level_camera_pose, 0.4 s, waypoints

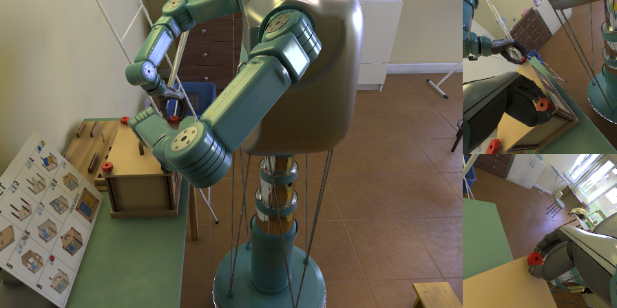R -199 665 1175, 0 100 0, 81 0 58, 24, tips 15 27 124, 24 67 125, 7 66 125. L -191 668 906, 0 100 -1, 3 -1 -100, 25, tips 16 -27 124, 23 -67 125, 6 -66 125. Base. Camera 1597, 0 57 82, 100 1 0
R450666544500600500581500558024t500500500i500500500m500500500 L452667476500600499503499400025t500500500i500500500m500500500 B500500500

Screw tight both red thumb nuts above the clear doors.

R450666544500600500597500477009t502511498i499494499m500495499 L452667477500600500426500432009t499489497i499506499m500506498
